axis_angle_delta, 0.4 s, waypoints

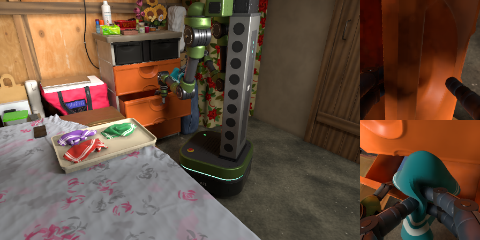R 442 -264 707, 71 19 -68, -4 -95 -31, 2, tips 0 -9 143, 12 8 148, -12 11 146. L 548 -89 505, 56 -32 -77, -67 38 -64, 68, tips 0 43 146, 12 -42 146, -12 -42 147. Base. Camera -500 1521 1192, 43 -80 -41, -88 -47 0

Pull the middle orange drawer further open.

right position: 0.0 0.0 0.0; rotation: 0.49 0.08 -0.87 0.1; gripper: 0.0; thumb: 0.0 2.3 -1.4; index: 0.0 -2.4 -1.3; middle: 0.0 -1.9 -0.9
left position: -0.5 0.3 0.0; gripper: 6.8; thumb: 0.0 0.0 0.0; index: 0.0 0.0 0.0
base: 0.0 0.0 -0.1
